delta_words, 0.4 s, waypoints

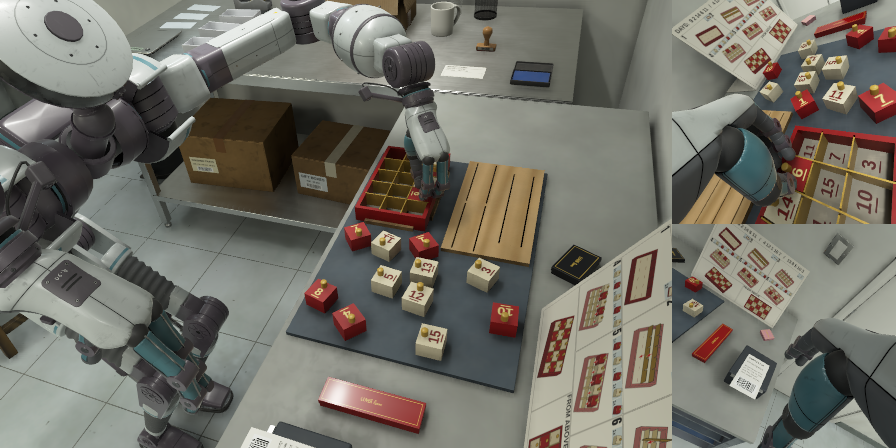R -258 482 346, -1 100 0, 93 1 -36, 119, tips 21 -14 152, 30 130 154, 6 130 155. L 122 699 921, -2 100 0, -39 -1 92, 17, tips 21 -38 153, 34 -76 154, 9 -76 154. Base. Camera 765, -6 65 76, 100 9 0

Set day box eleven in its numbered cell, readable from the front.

R right 0t500500500 L left 13 up 26 near 20 cw 5 close 3t500498500i500501500m500500500 B500500500
